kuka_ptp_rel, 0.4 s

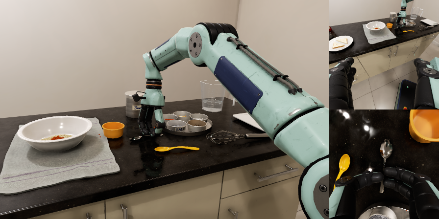R joints 32 46 -20 51 -23 100 -39, 550 -651 7, -6 25 -97, 79 -58 -20, 0, tips 0 -13 159, 15 9 160, -15 8 160. L joints -4 1 -4 126 35 50 -24, 494 83 226, 30 -76 -58, -91 -40 6, 152, tips 0 92 177, 15 -91 178, -15 -91 178. Torso joints 474. Camera 214 133 388, 33 -89 -31, -94 -35 3

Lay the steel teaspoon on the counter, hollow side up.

R: GRIP(10.1)
R: SET_thumb({thumb_x 0.0, thumb_y -6.0, thumb_z 0.2})
R: SET_index({index_x 0.0, index_y 6.3, index_z 0.1})
R: SET_middle({middle_x 0.0, middle_y 7.3, middle_z 0.1})
